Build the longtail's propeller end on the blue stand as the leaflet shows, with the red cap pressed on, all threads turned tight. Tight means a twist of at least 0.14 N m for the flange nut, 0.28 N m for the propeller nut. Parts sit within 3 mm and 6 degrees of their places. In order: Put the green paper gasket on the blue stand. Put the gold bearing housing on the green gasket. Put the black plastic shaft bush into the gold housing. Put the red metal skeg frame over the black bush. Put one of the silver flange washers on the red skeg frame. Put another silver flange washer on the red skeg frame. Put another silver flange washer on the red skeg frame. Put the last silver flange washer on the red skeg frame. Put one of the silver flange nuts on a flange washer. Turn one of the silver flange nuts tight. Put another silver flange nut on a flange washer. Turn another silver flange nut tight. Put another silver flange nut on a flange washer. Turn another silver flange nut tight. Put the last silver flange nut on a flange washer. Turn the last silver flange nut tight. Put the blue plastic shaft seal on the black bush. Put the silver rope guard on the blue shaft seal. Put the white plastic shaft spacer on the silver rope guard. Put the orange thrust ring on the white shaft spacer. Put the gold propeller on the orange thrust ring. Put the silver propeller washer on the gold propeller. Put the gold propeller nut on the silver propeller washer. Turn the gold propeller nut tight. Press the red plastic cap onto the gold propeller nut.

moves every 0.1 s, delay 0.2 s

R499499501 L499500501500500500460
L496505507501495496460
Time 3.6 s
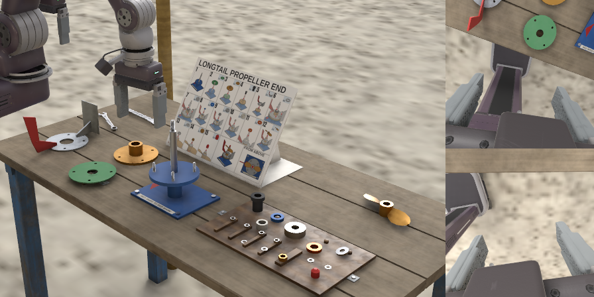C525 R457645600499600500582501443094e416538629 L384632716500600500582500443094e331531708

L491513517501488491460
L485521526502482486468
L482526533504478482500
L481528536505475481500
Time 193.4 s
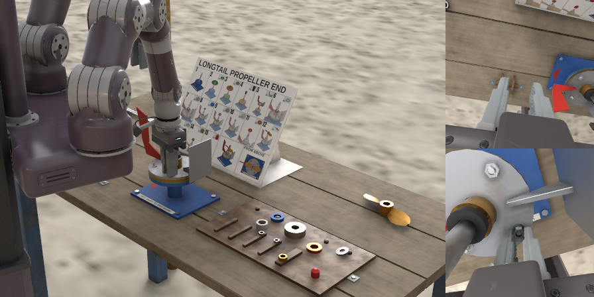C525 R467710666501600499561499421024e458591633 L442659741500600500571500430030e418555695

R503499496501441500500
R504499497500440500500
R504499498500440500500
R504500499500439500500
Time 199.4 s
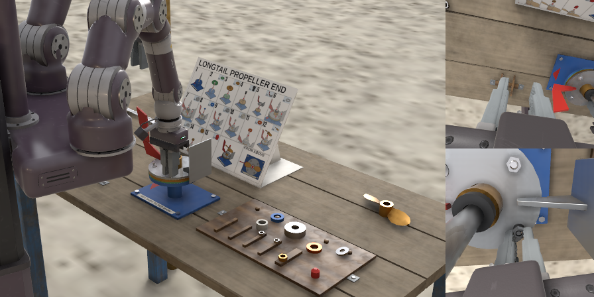C525 R467710665501600499566499424012e458592633 L442659741500600500571500430030e418555696

R501499498501477500500
R502499496500453500500
R503499496500442500500
R504499497500440500500
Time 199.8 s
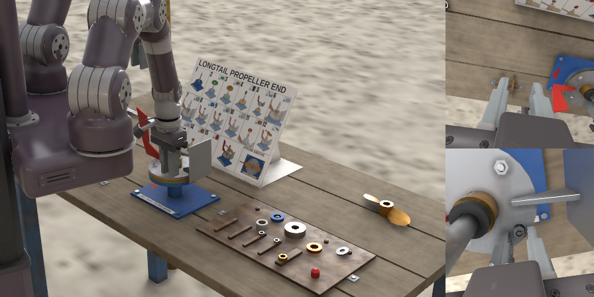C525 R467710665500600499581499441022e458591633 L442659741500600500571500430030e418555696

R505500498500439500500
R504500499500439500500
R504499501500440500500
R503498501501444500500
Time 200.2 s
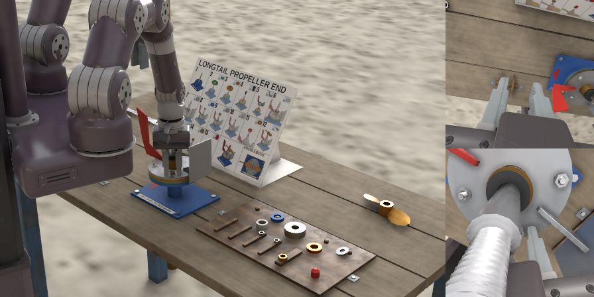C525 R469710665500600499596500526022e460591632 L442659741500600500571500430030e418555696

R502499500501464500500
R500499499500490499478
R498499498500522499500
R497499497500547500500
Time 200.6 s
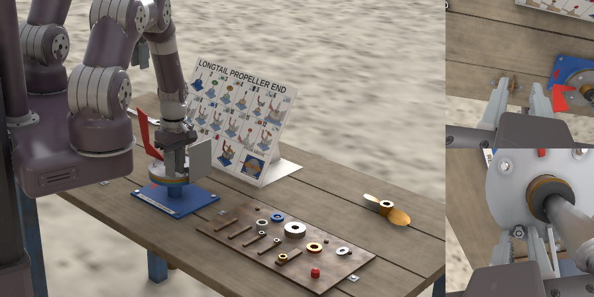C525 R470710665500600500570500571014e460592633 L442659741500600500571500430030e418555696

R496499497500559500500
R495499498500561500500
R495499499500561500500
R495499500500560500500
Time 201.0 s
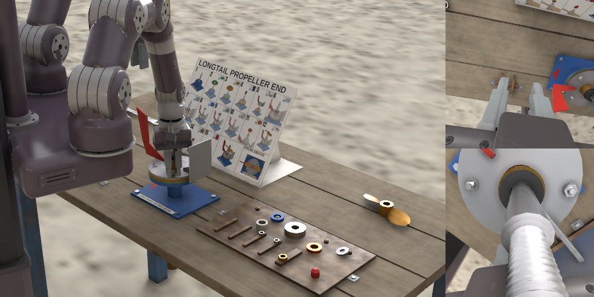C525 R469710665501600499600499501013e459591633 L442659741500600500571500430030e418555696

R496499501501560500500
R496499501501556500500
R498499501500536501500
R499499499500510501510
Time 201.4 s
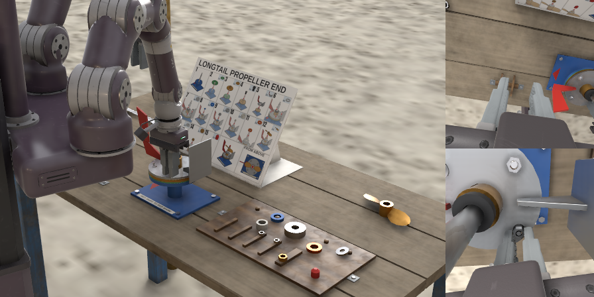C525 R467710666501600499560499420013e458591633 L442659741500600500571500430030e418555696

R501499498501478500509
R502499496501453500500
R503499496500441500500
R504500497500439499500
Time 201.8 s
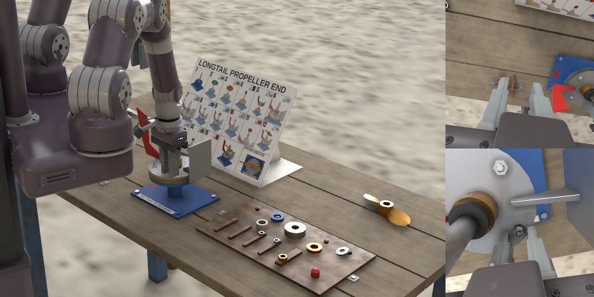C525 R468710665500600500587500451022e459591633 L442659741500600500571500430030e418555696

R505500498500440499500
R504499499500440500500
R504499500500440500500
R503499501500443500500
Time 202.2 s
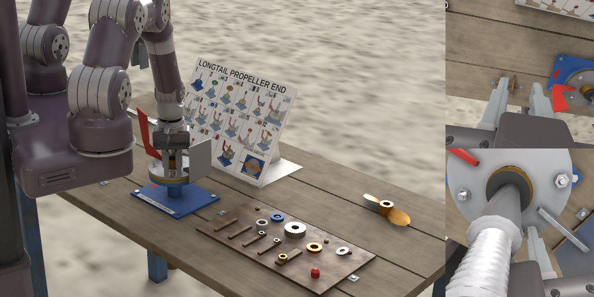C525 R469710665500600499597500526022e460591633 L442659741500600500571500430030e418555696

R502499500500464500500
R500499499501491500478
R498499498501522500500
R497499497500547500500
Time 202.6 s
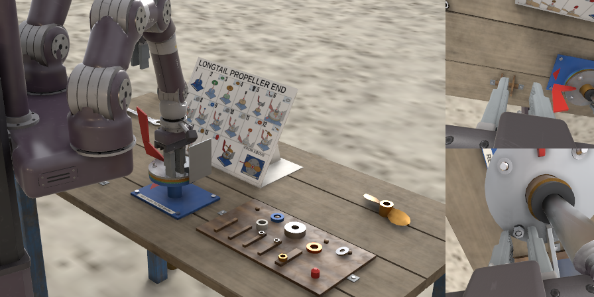C525 R470710665500600500574500568022e461591633 L442659741500600500571500430030e418555696

R496500497499558500500
R495500498500560500500e496502498 Le500501502
R495500499500561500500
R495500500500561500500
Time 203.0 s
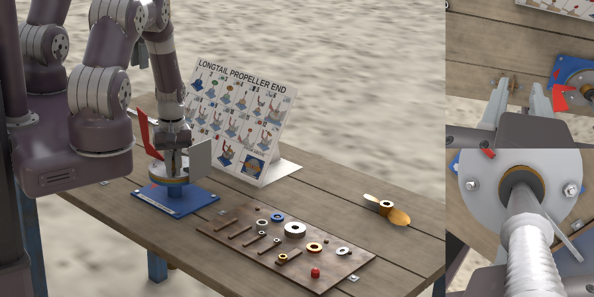C525 R469710665501600500600499490012e459591632 L442659741500600500571500430030e418555696

R496500501500560501500
R496500501500556501500
R498500501500536500500
R499500499500510500510
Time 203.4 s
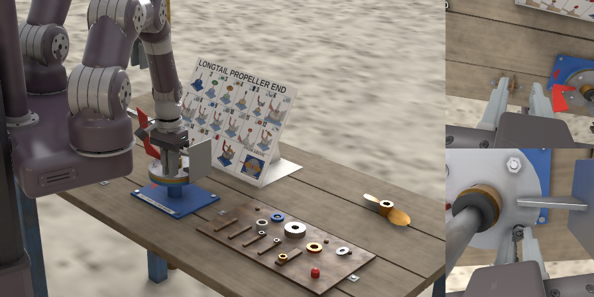C525 R467710666500600499566499425012e458592633 L442659741500600500571500430030e418555696

R501500498501478500500
R502499496501452500500
R503498496500441500500
R504499497500440500500
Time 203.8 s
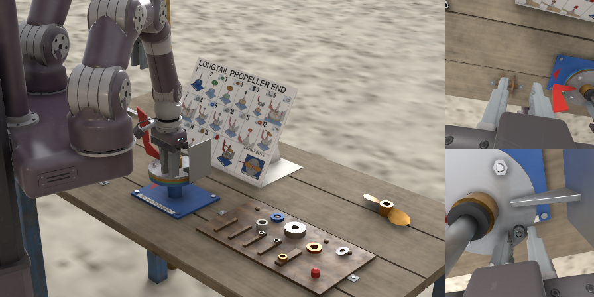C525 R468710665500600500581500442022e459591633 L442659741500600500571500430030e418555696

R504500498500440500500
R504499499500439500500
R504499501500439499500
R504499501501444499500
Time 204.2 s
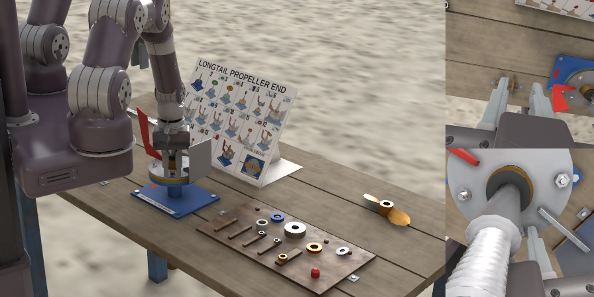C525 R470710665500600499593500537022e460591632 L442659741500600500571500430030e418555696

R502499500500464500500
R500499499500491500478
R498499498500523500500
R497499497500547500500
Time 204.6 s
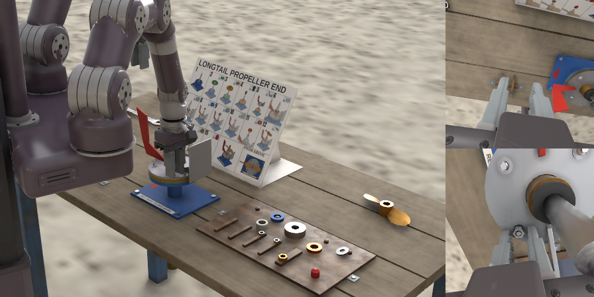C525 R470710665500600499571501571014e460592633 L442659741500600500571500430030e418555696

R496499497500558500500
R495499498500560500500
R495499499500561500500
R495499500500561500500
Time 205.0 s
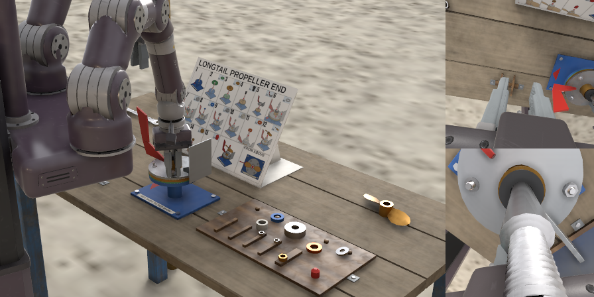C525 R469710665500600499600499490014e459591633 L442659741500600500571500430030e418555696

R496499501500560500500
R496499502500556500500
R498499501501536500500
R499499500501514500500
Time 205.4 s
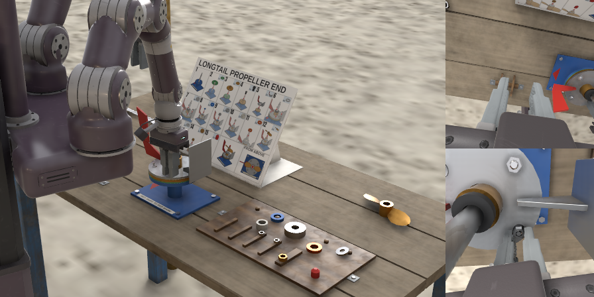C525 R467710666501600499566498425014e458592633 L442659741500600500571500430030e418555696

hold
hold
R501499497500475500510
R503499496500450500509
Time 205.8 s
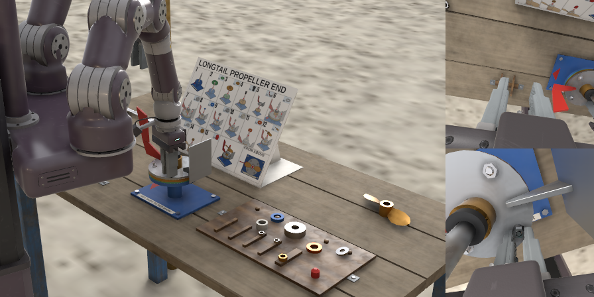C525 R467710666500600499556499417014e458592633 L442659741500600500571500430030e418555696

R504499496501440500500
R504499497501440500500
R504499498500440500500
R504499499500439500500
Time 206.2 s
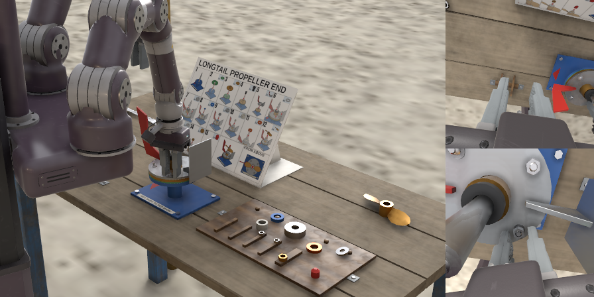C525 R469710665500600500598500482023e459591633 L442659741500600500571500430030e418555696

R503499500500439500500
R503499501500444499500
R502499500500464499500
R500500499500490500477
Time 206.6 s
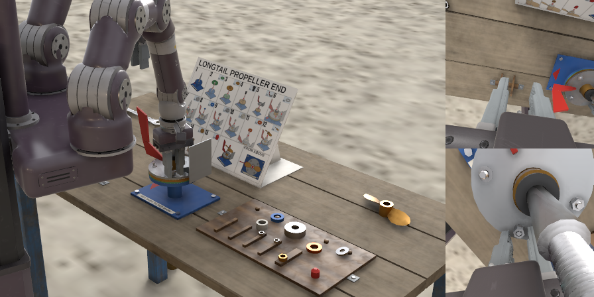C525 R470710665500600500577500563023e460591633 L442659741500600500571500430030e418555696

R498500498500523500500
R497499497500548500500
R496499497500559500500
R495499498500560500500
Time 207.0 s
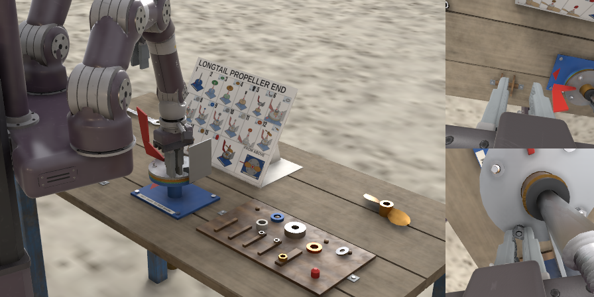C525 R470710665500600499590500544012e460591633 L442659741500600500571500430030e418555696

R495499499500560500500
R495500500500560500500
R496500501500561500500
R496499501501557500500
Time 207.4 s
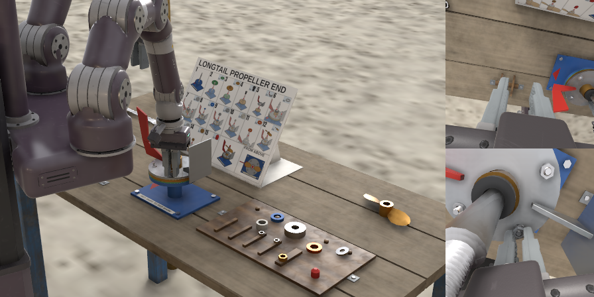C525 R468710665501600499586499448012e459591633 L442659741500600500571500430030e418555696

R497499500501536501500
R499499499500509501510
R501499497500477500500
R502499497501453500500
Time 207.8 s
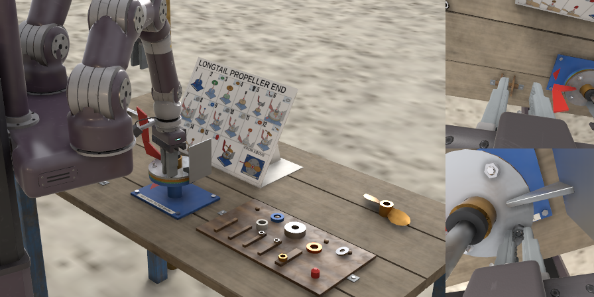C525 R467710666500600499561499421022e458591634 L442659741500600500571500430030e418555696

R503499497501442500500
R504500497500440500500
R504500498500439500500
R504499499500439500500
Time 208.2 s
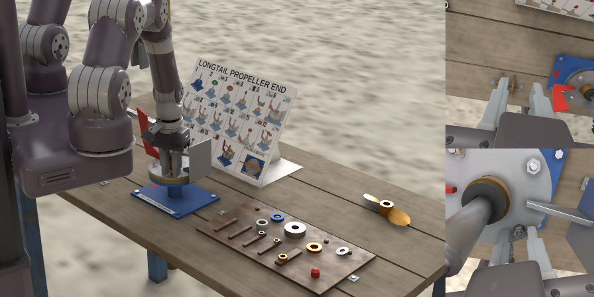C525 R468710665500600499598500482022e459591633 L442659741500600500571500430030e418555696

R504499500500440499500
R503499501501444499500
R502499501501464500500
R500499499500490500478
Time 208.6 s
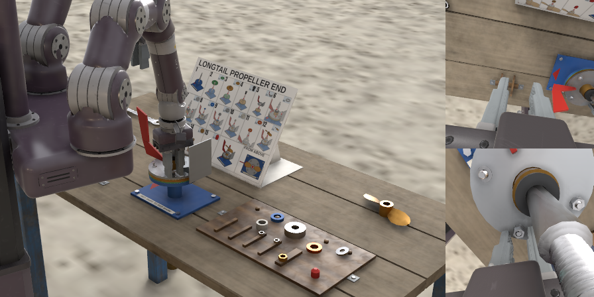C525 R470710665500600500577500563022e460591633 L442659741500600500571500430030e418555696

R498499497500522500500
R497499497500547500500
R496499497500559500500
R495499498500561500500
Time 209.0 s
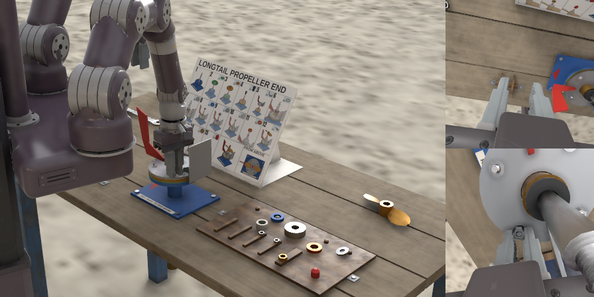C525 R470710665500600500590500545014e460591633 L442659741500600500571500430030e418555696

R495499499500561500500
R495499500500560501500
R496499501500560501500
R496499501500556501500
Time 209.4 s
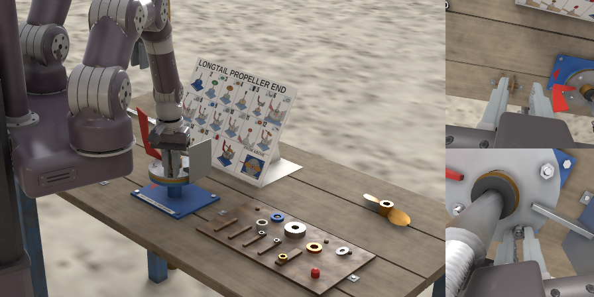C525 R468710665501600499586499448014e459591633 L442659741500600500571500430030e418555696

R497499500501536500500
R499499499501510500510
R501499497500478500509
R502499496500453500500
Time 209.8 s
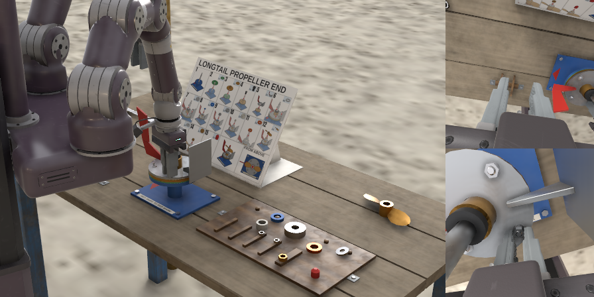C525 R467711666501600499558499418024e458591634 L442659741500600500571500430030e418555696

R503499497500441500500
R504499498500439500500
R504499498500439500500
R504500499500440500500
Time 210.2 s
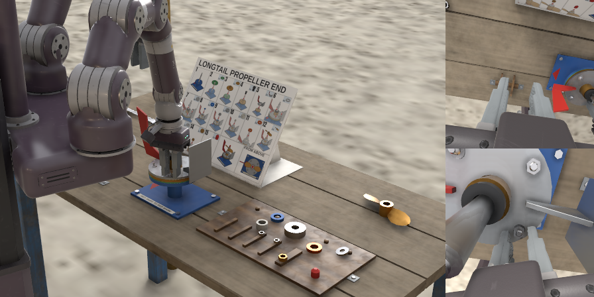C525 R468710665500600499598499482023e459591633 L442659741500600500571500430030e418555696

R504500500500440500500
R503499500500444500500
R502498500501464500500
R500499500501490500477
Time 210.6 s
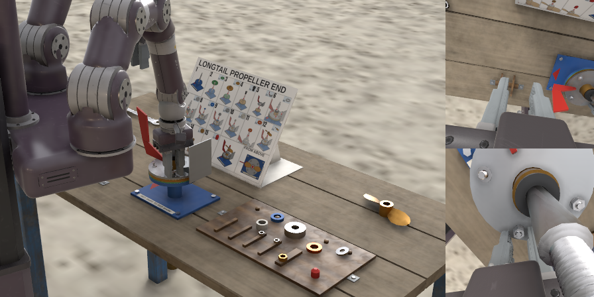C525 R470711665500600499577501563023e461591634 L442659741500600500571500430030e418555696

R498499498500522500500
R497499497500547500500
R496499497500559500500
R495499498500561500500
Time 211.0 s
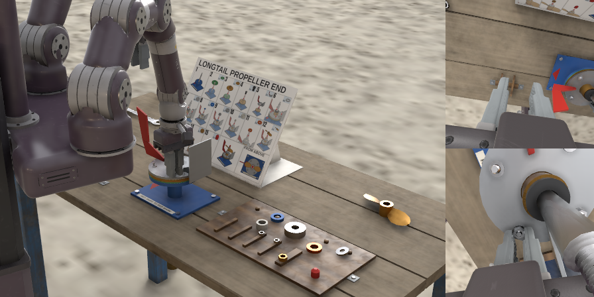C525 R469711665500600500594500534014e460591633 L442659741500600500571500430030e418555696

R495499499500561500500e496502498 Le500501502
R495499500500560501500
R496499501500560501500
R496499501500556501500
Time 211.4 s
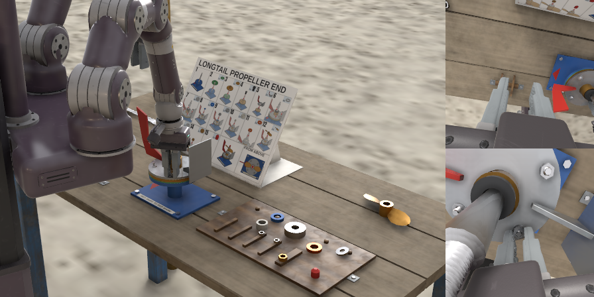C525 R468711665501600499586499448014e459591633 L442659741500600500571500430030e418555696

R498499501500536500500
R499499499501510500510
R501499497501478500509
R502499496500453500500
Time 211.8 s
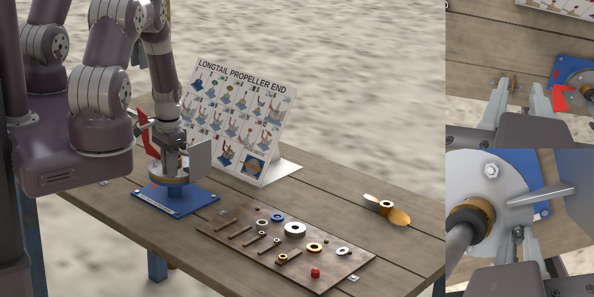C525 R467711666500600499558499418024e458592633 L442659741500600500571500430030e418555696

R503499497500441500500
R504500497500439500500
R504500498500440500500
R504499499500440500500
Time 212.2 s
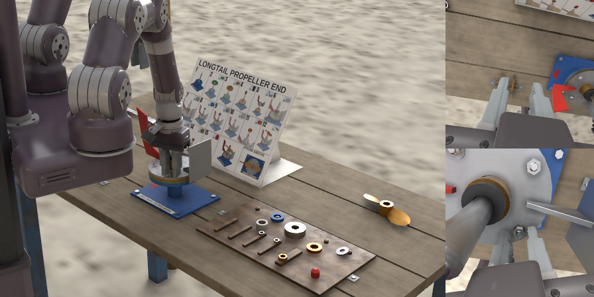C525 R468711665500600499598500482023e459591633 L442659741500600500571500430030e418555696

R504499500501439500500
R503499501501443500500
R502499500500464499500
R500499499500491499478
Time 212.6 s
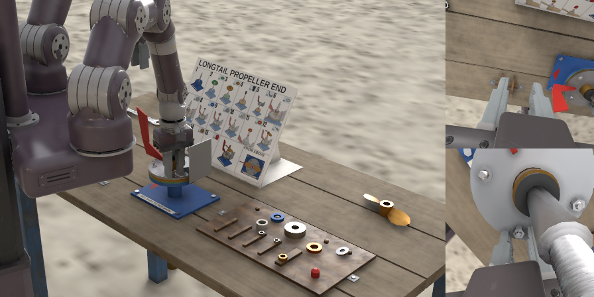C525 R470711665499600500577501564023e461592633 L442659741500600500571500430030e418555696

R498499498500523500500
R497499497500547500500
R495499497500558500500
R495499498500561500500
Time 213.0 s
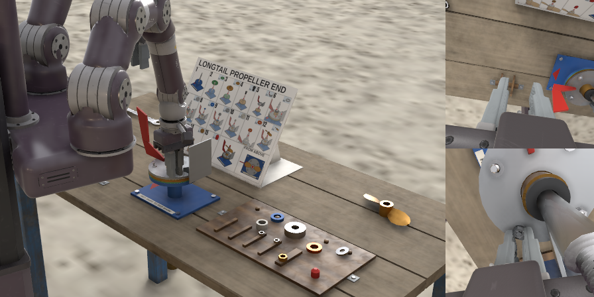C525 R470711665500600499590500544012e460592633 L442659741500600500571500430030e418555696

R495499499500561500500
R495499500500560501500
R496499501501560501500
R496499502501557500500
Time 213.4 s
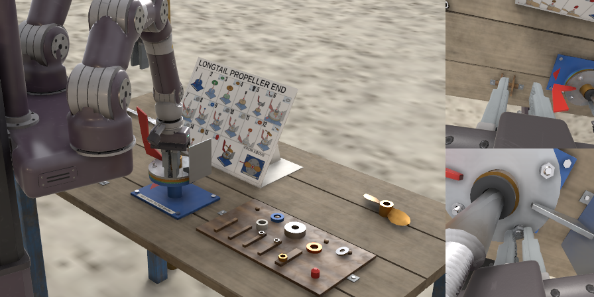C525 R468711665501600499591499458012e459591633 L442659741500600500571500430030e418555696

R498499501501536500500
R499499500501513501500
hold
R500499499500500500500
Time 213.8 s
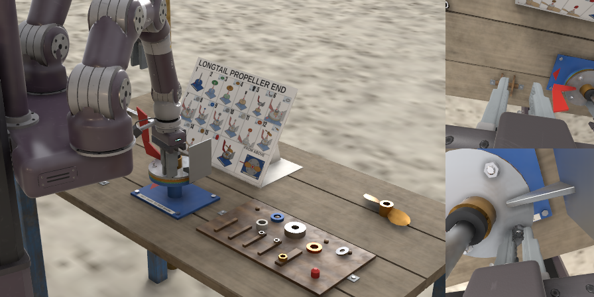C525 R467711666500600499556499417012e458592634 L442659741500600500571500430030e418555696

hold
hold
R501499497500475500510
R503499496500451500500
R504499496500441500500
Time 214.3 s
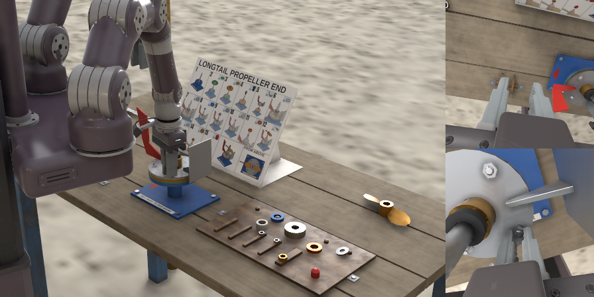C525 R467711666500600499567499426022e459592634 L442659741500600500571500430030e418555696

R504499497501440500500
R504499498501439500500
R504499499500439499500
R503499500500439499500
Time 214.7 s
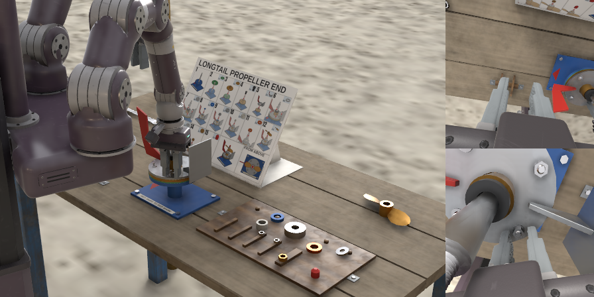C525 R469711665500600500600500504022e460591633 L442659741500600500571500430030e418555696

R503499501500444500500
R502499500500464500500
R500499499500491500478
R498500497500523500500
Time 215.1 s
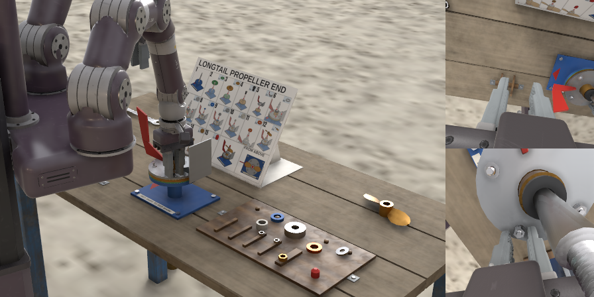C525 R470711665500600499571501571022e461592633 L442659741500600500571500430030e418555696

R497500497500547500500
R496500497500558500500
R495500498500560500500
R495500499500561500500
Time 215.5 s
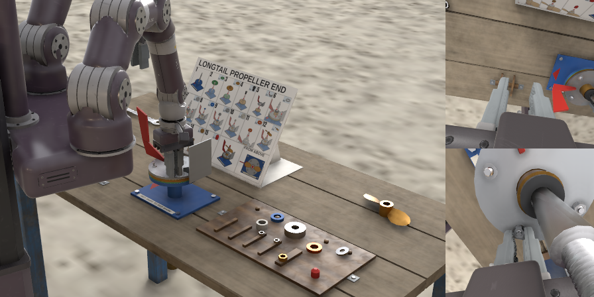C525 R469711665500600499597500524014e460591633 L442659741500600500571500430030e418555696

R495500500500561500500
R496500501500560500500
R496500501500556500500
R498500501500536500500
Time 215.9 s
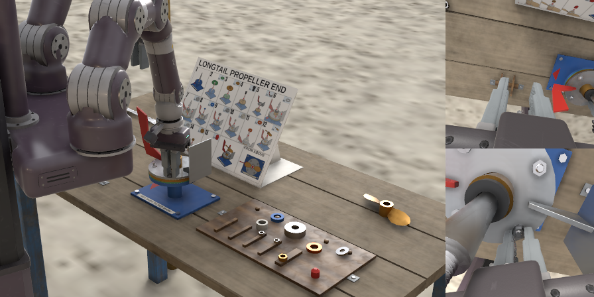C525 R468711665501600499586499448014e459591634 L442659741500600500571500430030e418555696

R499500499500510501510
R501500497500478500509
R502500496500453500500
R503499497501441500500
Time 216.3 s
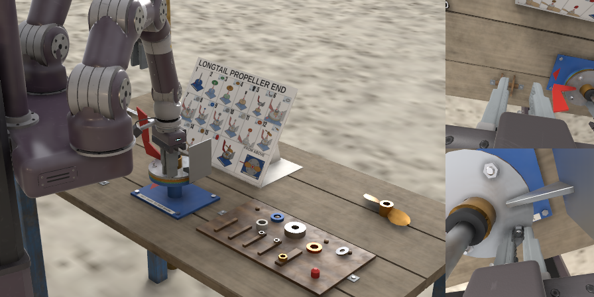C525 R467711666500600499561499421023e459591634 L442659741500600500571500430030e418555696

R504498498501439500500
R504499498500440500500
R504499499500440500500
R504499500500439500500
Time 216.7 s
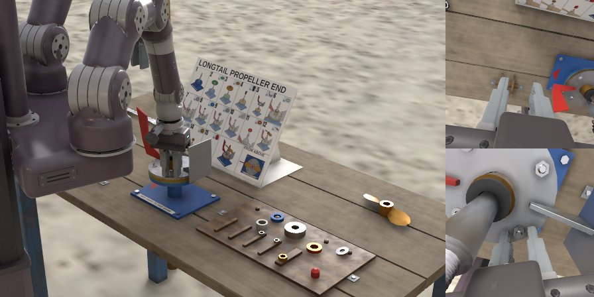C525 R469711665500600500600500493023e460591634 L442659741500600500571500430030e418555696

R504499501500443499500
R502499500500464499500
R500499499501491500478
R498499498501523500500
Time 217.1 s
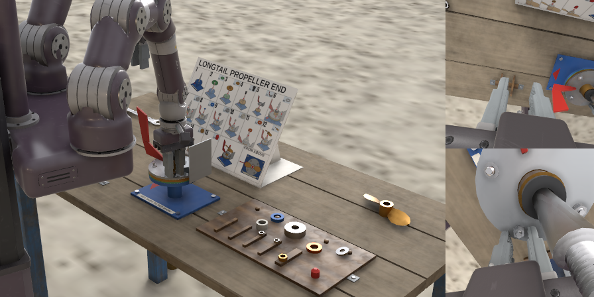C525 R470711665500600499573500569023e461592634 L442659741500600500571500430030e418555696

R497499497500547500500
R496499497500558500500
R495499498500561500500
R495499499500561500500
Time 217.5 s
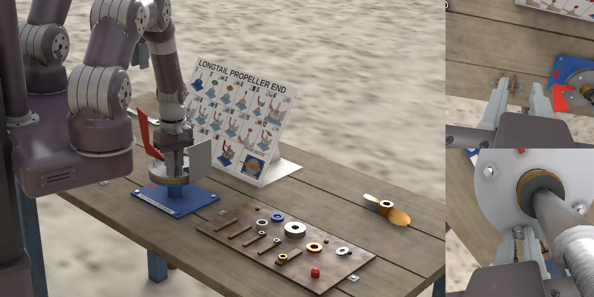C525 R470711665500600500594500534013e460591634 L442659741500600500571500430030e418555696

R495499500500561500500
R496499501500560501500e497503498 Le499500501
R497499502500556501500
R498499501501536500500
